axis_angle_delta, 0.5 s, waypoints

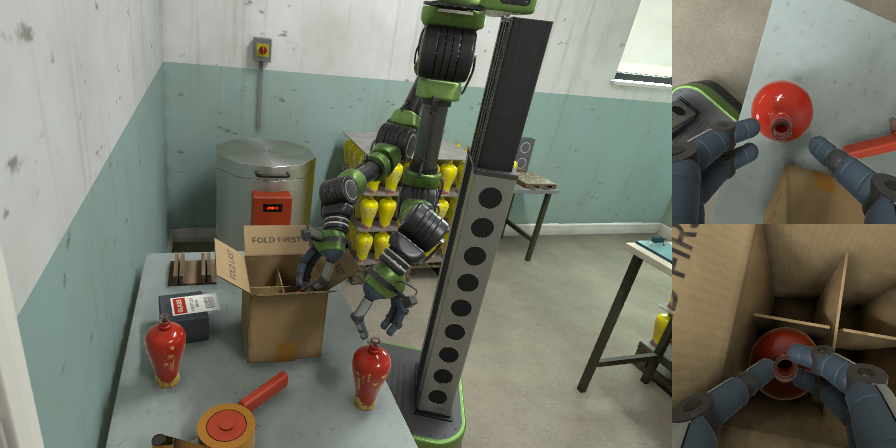R 311 464 190, 36 26 -89, 64 -77 3, 10, tips 0 -15 145, 12 12 146, -12 13 146. L 131 603 204, 0 -1 -100, 77 64 -1, 40, tips 0 29 145, 12 -28 146, -12 -28 146. Base. Camera 137 1397 785, 12 -90 -41, -98 -18 11

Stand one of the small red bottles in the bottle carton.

right position: -0.1 0.0 -0.2; rotation: 0.65 -0.66 0.38 0.1; gripper: 0.0; thumb: 0.0 1.3 -0.5; index: 0.0 -1.1 -0.5; middle: 0.0 -1.3 -0.5
left position: 0.0 -0.1 -0.4; gripper: 3.9; thumb: 0.0 -0.2 0.0; index: 0.0 0.2 0.0; middle: 0.0 0.2 0.0
base: 0.0 0.0 0.0
